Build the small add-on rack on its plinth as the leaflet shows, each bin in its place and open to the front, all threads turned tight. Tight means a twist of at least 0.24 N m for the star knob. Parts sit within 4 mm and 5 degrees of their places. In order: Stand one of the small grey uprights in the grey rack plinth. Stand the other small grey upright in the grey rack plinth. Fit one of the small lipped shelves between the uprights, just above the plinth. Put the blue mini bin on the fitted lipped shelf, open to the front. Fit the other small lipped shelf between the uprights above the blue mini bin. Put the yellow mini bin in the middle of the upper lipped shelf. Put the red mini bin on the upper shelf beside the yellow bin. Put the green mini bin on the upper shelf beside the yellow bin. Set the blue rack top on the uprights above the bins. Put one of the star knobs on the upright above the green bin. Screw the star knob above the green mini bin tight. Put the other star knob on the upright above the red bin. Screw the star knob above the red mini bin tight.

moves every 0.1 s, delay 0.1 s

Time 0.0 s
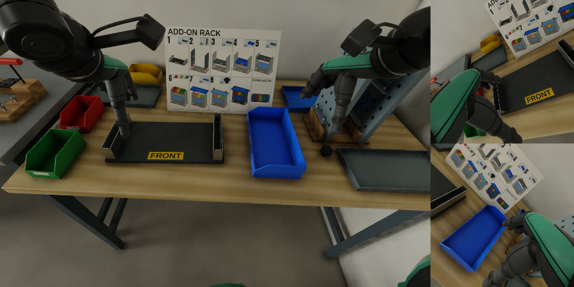C547 R562562330500600499481501598096t515488623i521606624m504606625r487607622l472604602e629510248 L464562327500600501518501402096t515512623i521394624m504394625r487393622l472396602e395541264 E489540

hold
R500497499 L500497499
R500491499e501496500 L500491499e504502500
R500483499e503491501 L500483499e507499499
R500476499501500500500e503485501 L500476499501500500500e508493498
R501473499e502484501 L500473499e508489499
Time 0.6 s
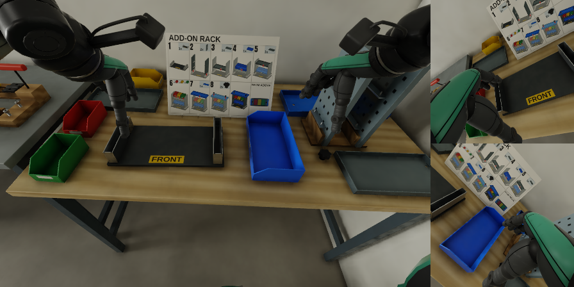C546 R561561332500600500481500598096t515488623i521606624m504606625r487607622l472604602e629513250 L463561328500600501518501402096t515512623i521394624m504394625r487393622l472396602e397545265 E489540

R500475499e502485501 L500475499e508489499
R500478500e501483502 L500479500e507487498
R500480501e501481501 L500481501e505485496
R500478501e500478500 L500479500e506484497
R500479500e499476500 L500478500e506485498
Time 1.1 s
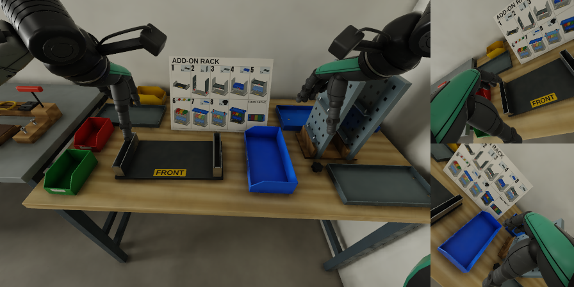C544 R560561336500600500481500598096t515488623i521606624m504606625r487607622l472604602e629517255 L462561332500600502518502402096t515512623i521394624m504394625r487393622l472396602e399551269 E489540

R500480500e499475499 L500480500e506486498
R500481500e499475499 L500481500e505486497
R500480500e499473499 L500481500e506486497
R499480500e498470499 L500481500499500500500e507487497
R499483501e498470500 L500483500e507488497
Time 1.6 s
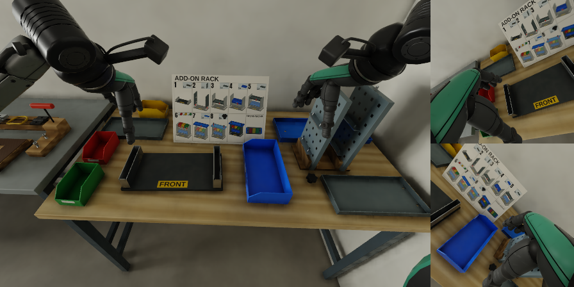C542 R560563340500600500481500598096t515488623i521606624m504606625r487607622l472604602e628516258 L462563336500600502518501402096t515512623i521394624m504394625r487393622l472396602e401556271 E489540

R500489501499500500500e498477500 L500490500e506495497
Re499488500 Le505503498
hold
hold
L500498501
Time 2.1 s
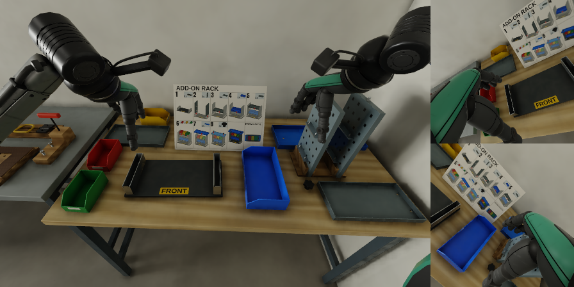C541 R559566342500600499481501598096t515488623i521606624m504606625r487607622l472604602e627513260 L462566338500600501518501402096t515512623i521394624m504394625r487393622l472396602e404561272 E489540

hold
E504501
E519507
E537513
E546517
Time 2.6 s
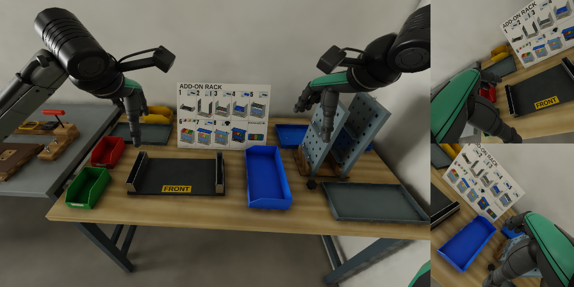C542 R563565340500600499484501599096t515488623i521606624m504606625r487607622l472604602e628513256 L465565339500600501515501401096t515512623i521394624m504394625r487393622l472396602e406560275 E491541

E536513
hold
hold
hold
hold
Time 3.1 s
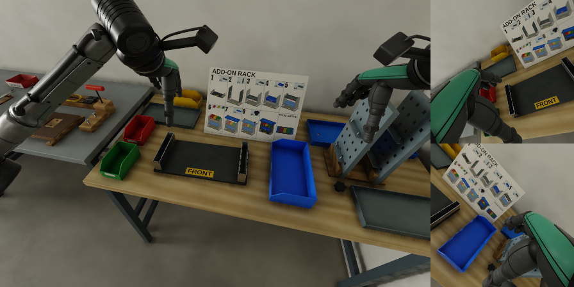C545 R579564331500600499499501600096t515488623i521606624m504606625r487607622l472604602e630512238 L482564345500600501500501400096t515512623i521394624m504394625r487393622l472396602e413559290 E500544

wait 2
E498500
E482500
E452500
E419500
E394500
E388500
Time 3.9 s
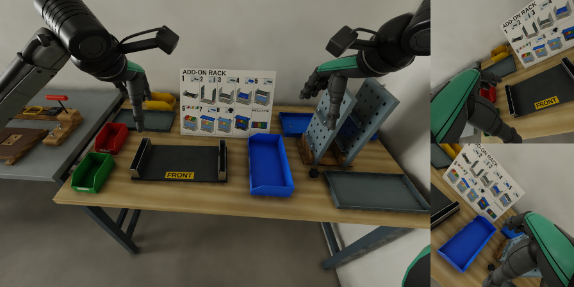C545 R557564343500600499479501598096t515488623i521606624m504606625r487607622l472604602e626512262 L460564338500600501520501402096t515512623i521394624m504394625r487393622l472396602e403559271 E488544

E403500
E435500
hold
hold
hold
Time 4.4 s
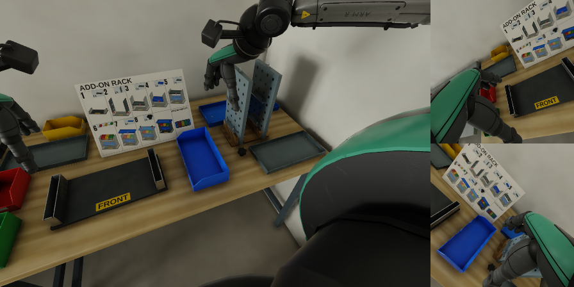C545 R509564355500600499443501582096t515488623i521606624m504606625r487607622l472604602e604512307 L421564311500600501557501418096t515512623i521394624m504394625r487393622l472396602e396559227 E465544

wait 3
E502500
E517497
E545492
E578487
E604482
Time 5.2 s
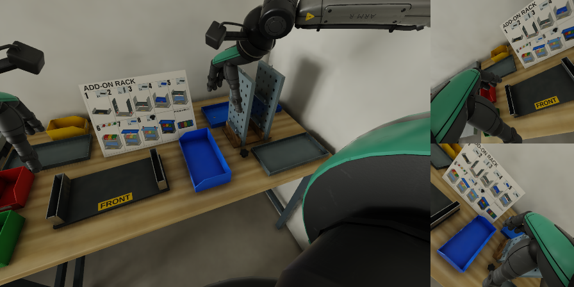C544 R515564354500600499447501585096t515488623i521606624m504606625r487607622l472604602e608512302 L425564315500600501553501415096t515512623i521394624m504394625r487393622l472396602e396560233 E468543

E612481
E599483
E568488
hold
hold
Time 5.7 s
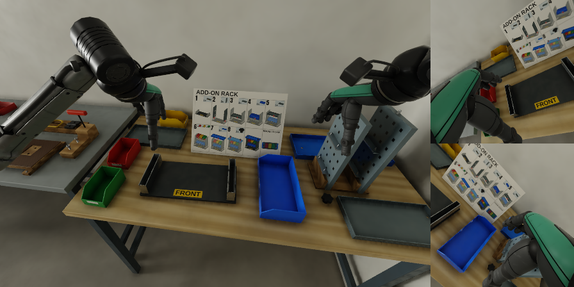C540 R574566333500600499494501600096t515488623i521606624m504606625r487607622l472604602e630513243 L476566342500600501505501400096t515512623i521394624m504394625r487393622l472396602e410561285 E497538

hold
hold
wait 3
R499500500500500501500
R497502500500500504500e501503499
R493504501499500510500e502506498
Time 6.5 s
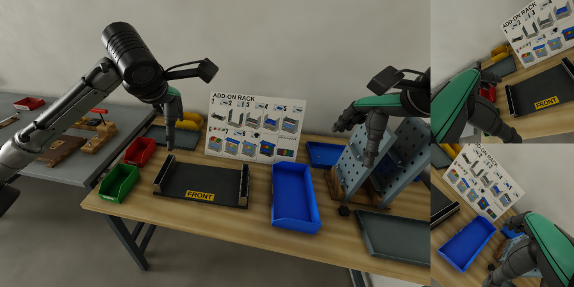C539 R579566330499600499499501600096t515488623i521606624m504606625r487607622l472604602e630514237 L482566344500600501500501400096t515512623i521394624m504394625r487393622l472396602e413561289 E500538

R489505502499501516500e503510497
R485506503499502522500e505516496
R481504505499503528500e505519497
R478501509499504533500e505520499
R477497513500506538500
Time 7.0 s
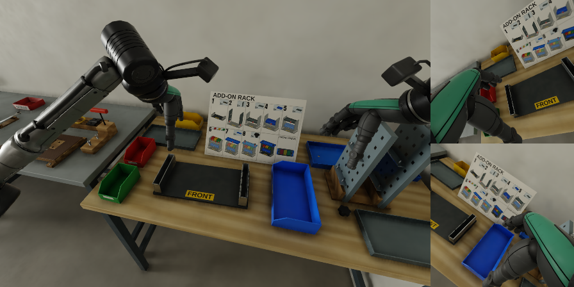C539 R571568331468595498501503600096t515488623i521606624m504606625r487607622l472604602e632520235 L482566344500600501500501400096t515512623i521394624m504394625r487393622l472396602e413561289 E500538

R478492518501508541500
R482489524501511544500
R489487529501515545500
R497489534500518544500
R504495538498521542500e499532514
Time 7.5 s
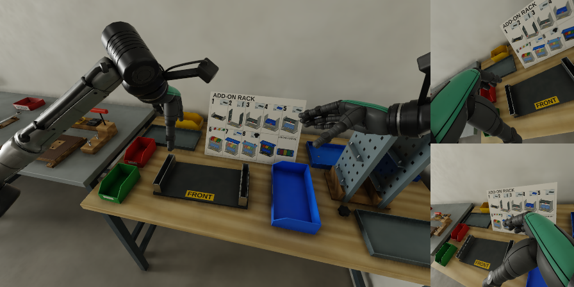C539 R559563342413549508514508599096t515488623i521606624m504606625r487607622l472604602e634533237 L482566344500600501500501400096t515512623i521394624m504394625r487393622l472396602e413561289 E500538

R510504540495523539500e497530517
R514513540492525535500
R516526538489526530500
R516535534488526525500
R516544528486525520500
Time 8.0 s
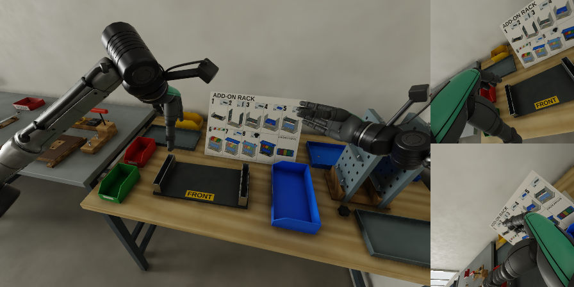C539 R564564363411491545539536585096t515488623i521606624m504606625r487607622l472604602e632547246 L482566344500600501500501400096t515512623i521394624m504394625r487393622l472396602e413561289 E500538

R514548521484523515500
R512547515484520510500
R509544509485517507500e492505519
R508539505487514504500e493502517
R506530502490511502500e494500514
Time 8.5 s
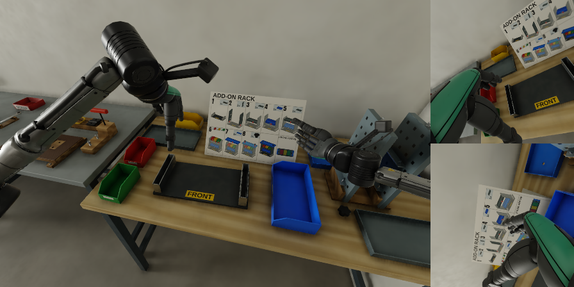C539 R571587375438488578554566553096t515488623i521606624m504606625r487607622l472604602e628553256 L482566344500600501500501400096t515512623i521394624m504394625r487393622l472396602e413561289 E500538

R505523500492508501500
R502513500495505500500
R501506500
R500501500499501500500
hold
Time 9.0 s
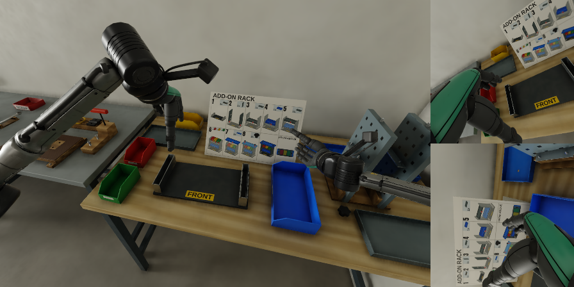C539 R574598376449497586559572537096t515488623i521606624m504606625r487607622l472604602e626554261 L482566344500600501500501400096t515512623i521394624m504394625r487393622l472396602e413562289 E500538

hold
hold
R500499501500501501500
R502496506500505504500
R504493513500511510500
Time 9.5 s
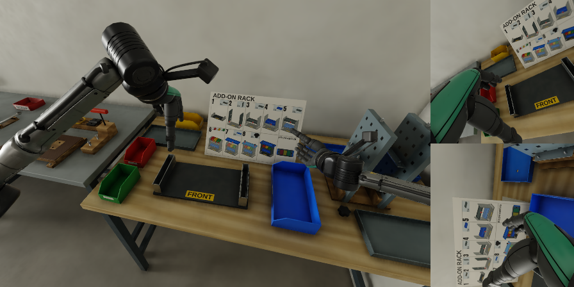C539 R574598377450497587558573536096t515488623i521606624m504606625r487607622l472604602e626554261 L482566344500600501500501400096t515512623i521394624m504394625r487393622l472396602e413561289 E500538

R506489520499519517500
R508489523498525524500
R508491522496531530500e480517524
R506497516493537536500e475521526
R504501508490542542500e471522527
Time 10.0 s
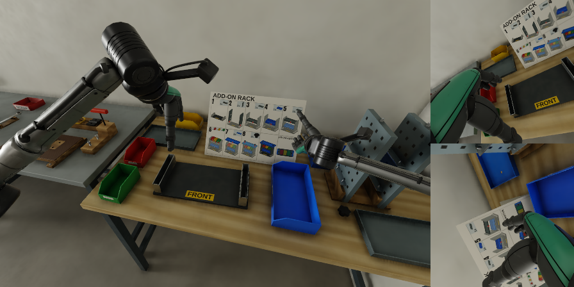C539 R579593387492490599535593512096t515488623i521606624m504606625r487607622l472604602e620559269 L482566344500600501500501400096t515512623i521394624m504394625r487393622l472396602e413561289 E500538

R502499502488543547500e471517525
R500495496487541549500e474513520
R496490491487538550500e478509516
R491488486486534550500e481507513
R484486483483530548500e482506512
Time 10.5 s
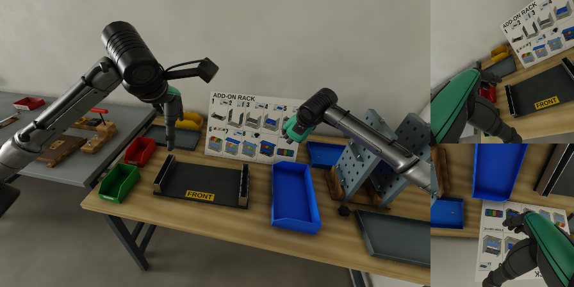C539 R582593385552536578452587492096t515488623i521606624m504606625r487607622l472604602e606567280 L482566344500600501500501400096t515512623i521394624m504394625r487393622l472396602e414561289 E500538

R479484481481526546500e483505511
R476482480481521542500e484505509
R477481480482516538500e486505507
R479481481483511532500e488504505
R484483483485508526500e491503505
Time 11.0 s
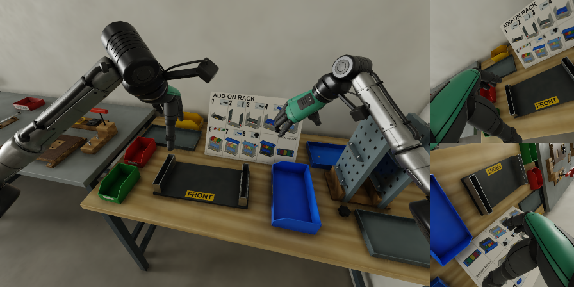C539 R570586374526589538404528501096t515488623i521606624m504606625r487607622l472604602e598570285 L482566344500600501500501400096t515512623i521394624m504394625r487393622l472396602e413561289 E500538

R488485487489505519500e493502504
R493490492493503512500
R497495496496501506500
hold
R500500500
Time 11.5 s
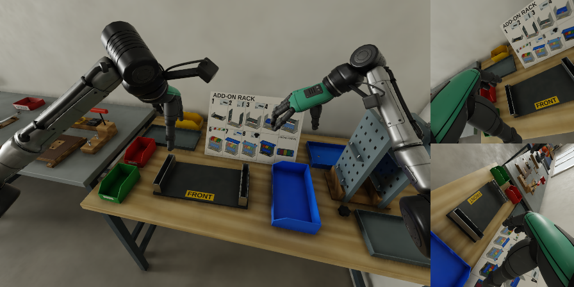C539 R565581368504597523400503505096t515488623i521606624m504606625r487607622l472604602e595571287 L482566344500600501500501400096t515512623i521394624m504394625r487393622l472396602e413561289 E500538

hold
hold
B503500496
B509501487
B518502474
B526503464
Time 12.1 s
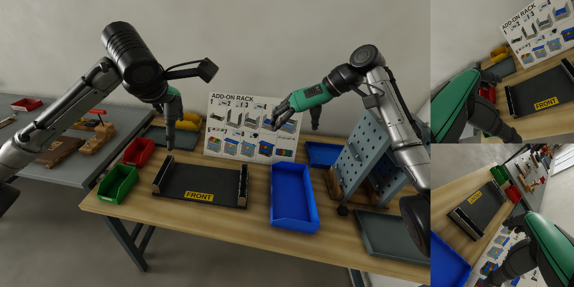C539 R564581369504597524400503505096t515488623i521606624m504606625r487607622l472604602e595571288 L482566344500600501500501400096t515512623i521394624m504394625r487393622l472396602e414561290 E500538

B532503457
B533503454
B532503455
B526502462
B519502473
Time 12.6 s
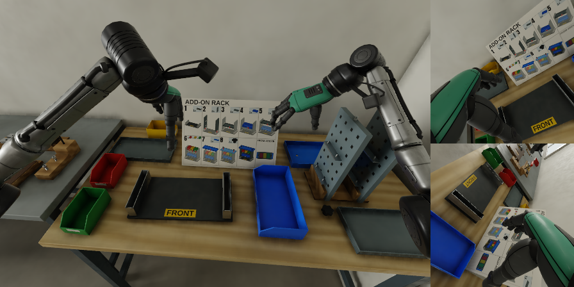C539 R565581368504597523400503505096t515488623i521606624m504606625r487607622l472604602e595570286 L482567343500600500500500400096t515512623i521394624m504394625r487393622l472396602e414561288 E500538

B509501486
hold
hold
hold
hold
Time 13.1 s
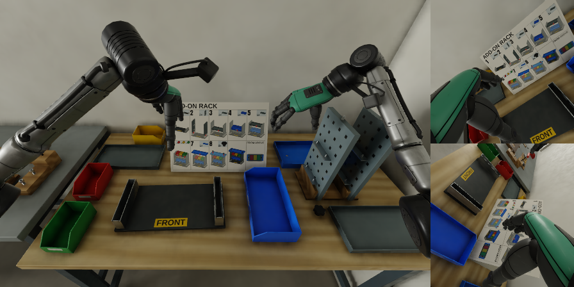C539 R565581368504597523400503505096t515488623i521606624m504606625r487607622l472604602e595570287 L482566344500600501500501400096t515512623i521394624m504394625r487393622l472396602e414561289 E500538

hold
hold
hold
hold
R507490499501500500500t500501500i500499500m500499500r500499500l500499500
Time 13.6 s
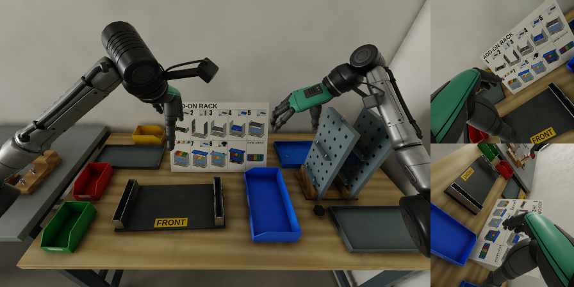C539 R564581368504597523400503505096t515488623i521606624m504606625r487607622l472604602e595570286 L482566344500600501500501400096t515512623i521394624m504394625r487393622l472396602e413561289 E500538

R515481500502500500500t500506501i500494501m500493500r500493500l500495503
R526470502504499501500t500511501i500489501m500488500r500488500l500492504
R535463503506499501500t500515501i500486501m500488500r500488500
R547461505508498501500t500513500i500488500m500488500r500488500l501493503
R554467507509496501500t500512500i500489500m500488500r500488500l501493503
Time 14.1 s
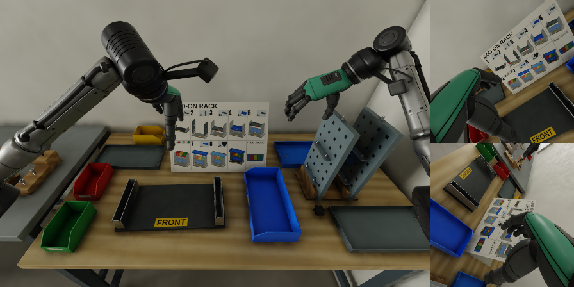C539 R574570369503596528400502504080t515499624i521594626m504595625r488595622l472597606e598565288 L482566344500600501500501400096t515512623i521394624m504394625r487393622l472396602e413561289 E500538

R555482506509493501500t500513500i500489500m500488500r500488500l500489503
R551497505508492501500t500512500i500488500m500488500r500488500l500486501
R540506503505493501500t500504500i500498500m500499500r500495500l500491500
R527506501503494501500t501518497i500492499m500496499r500495500l500494499
R512504500t500501500i500497500m500496500l500499500
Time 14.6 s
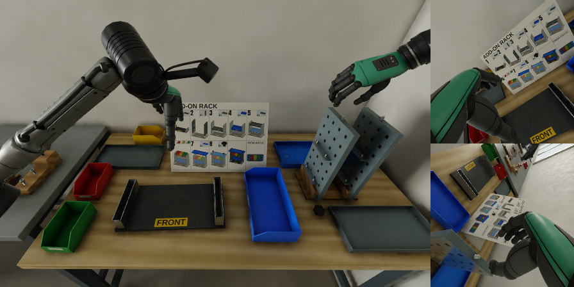C539 R600563373497591541400500494046t515517624i521577626m504579625r488578622l473580609e604554288 L482566344500600501500501400096t515512623i521394624m504394625r487393622l472396602e413561289 E500538

R503501499501499499500t500504500i500495500m500497500l500498500
Rt501516496i500489498m500493499
Rt500497500i500501500m500498500
R500502501l500499500
R500510504t499488502m500502501
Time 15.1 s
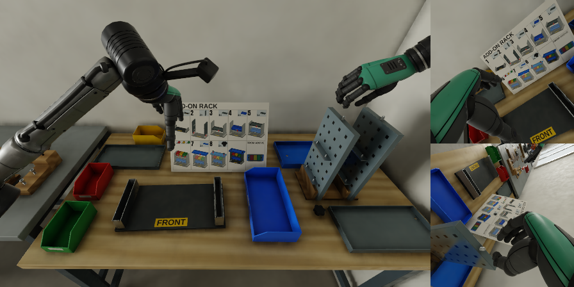C539 R603564373496590543400500490024t516531622i521568624m504573625r488575622l473578609e605553287 L482566344500600501500501400096t515512623i521394624m504394625r487393622l472396602e413561289 E500538

R499519506499501500500i500502500
R498527504
R499531502
R500533500
R500532499
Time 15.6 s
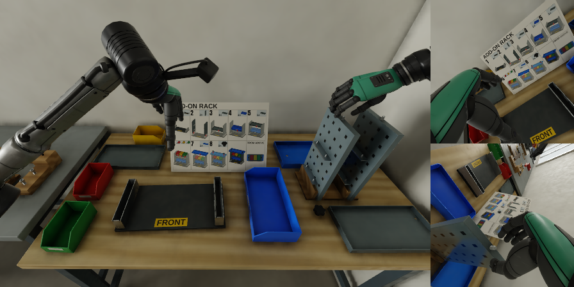C539 R602574374496591542400500491040t515519624i521574625m504574625r488575622l472577609e604557287 L482566344500600501500501400096t515512623i521394624m504394625r487393622l472396602e413561289 E500538

R500529499
R500523500
R499513500
hold
hold
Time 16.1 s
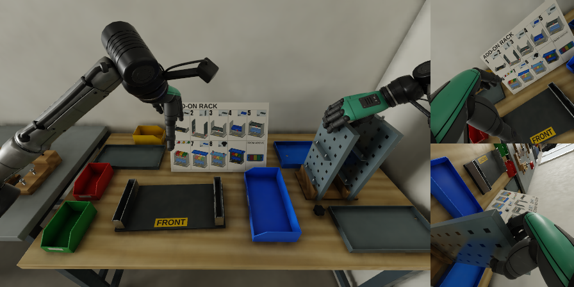C539 R602587374496591542400500491040t515519624i521574625m504574625r488575622l472577609e604563284 L482566344500600501500501400096t515512623i521394624m504394625r487393622l472396602e413561289 E500538

hold
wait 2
Rt500505500i500496500m500495500r500495500l500495500
hold
Rt500505500i500496500m500494500r500495500l500495500
Rt500504500i500496500m500494500r500495500l500495500
